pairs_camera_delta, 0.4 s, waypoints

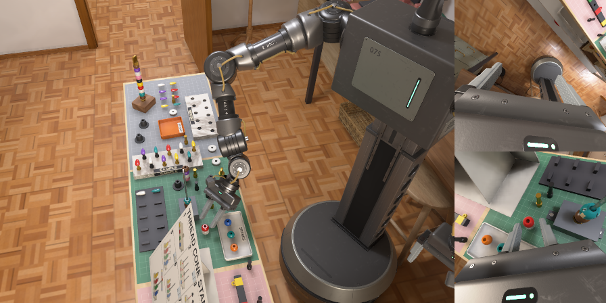R -63 224 1298, -48 86 18, -73 -51 46, 37. L 426 253 793, 0 67 74, -63 -57 52, 110. Camera 1160, 0 -67 -74

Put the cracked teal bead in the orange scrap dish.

R: position x=-27 y=-107 z=-15 rotation rx=+0.4 ry=-3.5 rz=-3.7 | L: position x=+0 y=-1 z=+0 rotation rx=-0.1 ry=+0.0 rz=+0.0
